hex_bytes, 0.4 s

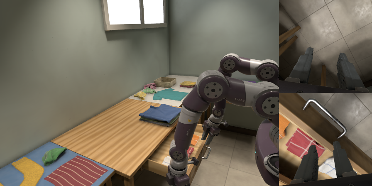R 366 676 994, -24 96 14, 30 21 -93, 30. L 117 659 593, 0 100 0, 29 0 -96, 46. Base. Camera 1485, -2 32 95, 100 7 0

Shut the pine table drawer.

8D48C97EB9907035B8AE480080080080080080083C800800800
